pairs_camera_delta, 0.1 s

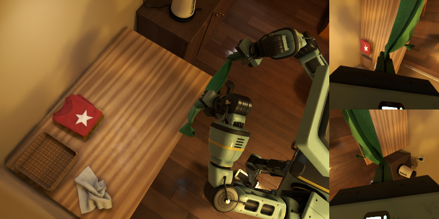R 290 -225 1151, -53 5 85, -65 -66 -37, 3. L 134 -17 1050, -50 -1 87, 65 66 38, 3. Base. Camera 1412, 10 -37 -92

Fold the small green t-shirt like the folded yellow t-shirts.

R: position x=-2 y=+0 z=+0 rotation rx=+0.0 ry=+0.1 rz=-0.1 grip=-2 | L: position x=-1 y=+0 z=+1 rotation rx=-0.1 ry=+0.1 rz=-0.1 grip=-3 | base forward=-36 left=-4 turn_left=+0.0
